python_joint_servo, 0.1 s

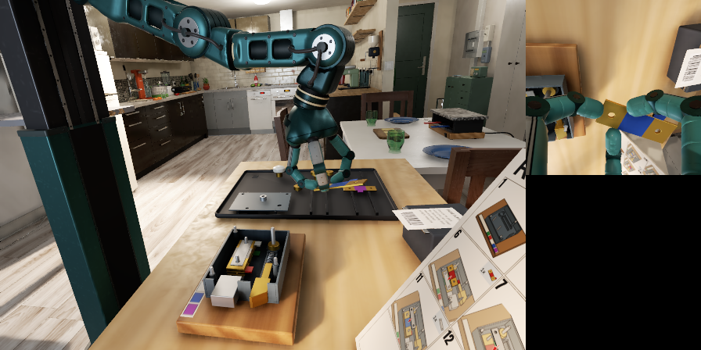R joints 12 58 28 0 -111 9, 628 -128 941, 24 -15 -96, 91 -31 28, 32, tips 0 -21 136, 22 12 137, -23 13 136. Torso joints 747. Base. Camera 698 -647 1154, -32 89 -33, 95 32 -7
arm.servo_j([0.203, 1.019, 0.491, -0.002, -1.929, 0.156])
arm.gripper.move(0.032)
arm.move_thumb(0.000, -0.021, 0.136)
arm.move_index(0.022, 0.012, 0.137)
arm.move_middle(-0.023, 0.013, 0.136)
torso.move(0.747)
base.move(0.000, 0.000, 0.000)

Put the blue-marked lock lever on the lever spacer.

arm.servo_j([0.273, 1.016, 0.453, 0.145, -1.913, 0.416])
arm.gripper.move(0.017)
arm.move_thumb(0.000, -0.014, 0.131)
arm.move_index(0.007, 0.006, 0.129)
arm.move_middle(-0.007, 0.004, 0.124)
